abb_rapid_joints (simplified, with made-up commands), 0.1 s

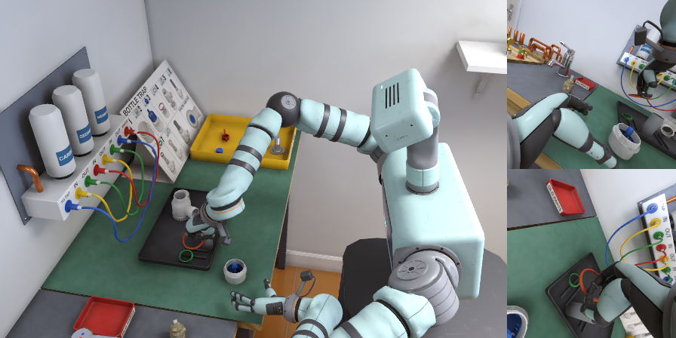R joints 121 29 -107 85 -125 88 -128, 573 -35 111, -13 -34 -93, 99 -5 -12, 0, tips 15 32 91, 16 44 92, 5 37 54. L joints 71 53 -104 136 116 105 -26, 437 69 51, 54 -78 -31, -82 -57 0, 80, tips 13 7 104, 18 -86 105, 3 -86 105. Torso joints 182. Base. Camera 343 818 991, 9 -80 -60, -99 -11 0
T_ROB_R: MoveAbsJ [120.9,28.9,-107.3,84.6,-125.5,88.5,-127.8], v10, fine, tool0;
T_ROB_R: g_MoveTo 0.0;
T_ROB_R: Set_thumb [14.7,32.4,90.5];
T_ROB_R: Set_index [16.3,44.4,92.0];
T_ROB_R: Set_middle [5.0,37.4,53.9];
T_ROB_L: MoveAbsJ [71.1,53.1,-104.1,135.9,116.0,105.0,-25.5], v10, fine, tool0;
T_ROB_L: g_MoveTo 80.3;
T_ROB_L: Set_thumb [12.6,7.2,104.3];
T_ROB_L: Set_index [17.8,-85.9,105.3];
T_ROB_L: Set_middle [3.5,-85.6,105.2];
Set_torso [182.4];
Set_base [0.0,0.0,0.0];

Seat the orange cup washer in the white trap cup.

T_ROB_R: MoveAbsJ [118.7,20.9,-108.3,78.5,-125.9,88.3,-128.1], v400, fine, tool0;
T_ROB_R: Set_thumb [15.5,36.4,89.2];
T_ROB_R: Set_index [16.8,40.7,89.9];
T_ROB_R: Set_middle [5.0,37.4,53.8];
T_ROB_L: g_MoveTo 80.1;
T_ROB_L: Set_thumb [12.8,7.2,104.6];
T_ROB_L: Set_index [17.8,-85.9,105.5];
T_ROB_L: Set_middle [3.4,-84.9,105.2];
Set_base [-0.1,0.0,0.0];
